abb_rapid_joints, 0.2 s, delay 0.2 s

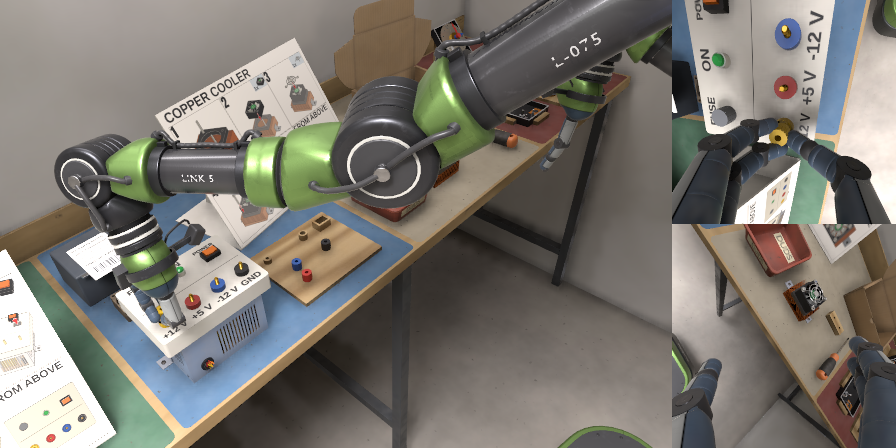R joints -14 -3 116 20 -112 31, 491 -79 173, 57 14 -81, 80 -30 51, 126, tips 0 -75 146, 12 74 147, -12 74 147. L joints 44 46 41 -17 -109 -39, 522 662 142, 22 3 -98, -97 -13 -22, 2, tips 0 10 143, 12 -15 147, -12 -3 143. Torso joints 781. Base. Camera -64 722 703, 66 -41 -63, -57 -82 -7
T_ROB_R: MoveAbsJ [-14.3,-2.7,116.5,20.0,-112.5,31.2], vmax, fine, tool0;
T_ROB_R: g_MoveTo 126.1;
T_ROB_R: Set_thumb [0.0,-74.9,145.6];
T_ROB_R: Set_index [11.5,73.7,146.7];
T_ROB_R: Set_middle [-11.5,73.7,146.7];
T_ROB_L: MoveAbsJ [43.9,46.2,41.2,-16.6,-109.1,-38.6], vmax, fine, tool0;
T_ROB_L: g_MoveTo 1.6;
T_ROB_L: Set_thumb [0.0,10.1,143.4];
T_ROB_L: Set_index [11.5,-14.7,147.0];
T_ROB_L: Set_middle [-11.5,-2.5,143.2];
Set_torso [781.0];
Set_base [0.0,0.0,0.0];

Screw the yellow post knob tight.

T_ROB_R: MoveAbsJ [-14.1,-2.8,116.5,20.0,-112.5,31.1], vmax, fine, tool0;
T_ROB_R: Set_index [11.5,73.6,146.8];
T_ROB_R: Set_middle [-11.5,73.6,146.8];
T_ROB_L: MoveAbsJ [43.5,44.8,44.1,-20.4,-106.7,-50.1], vmax, fine, tool0;
T_ROB_L: g_MoveTo 0.0;
T_ROB_L: Set_thumb [0.0,-8.6,133.3];
T_ROB_L: Set_index [11.5,6.9,136.9];
T_ROB_L: Set_middle [-11.5,3.1,140.4];
Set_base [0.0,-0.1,0.0];
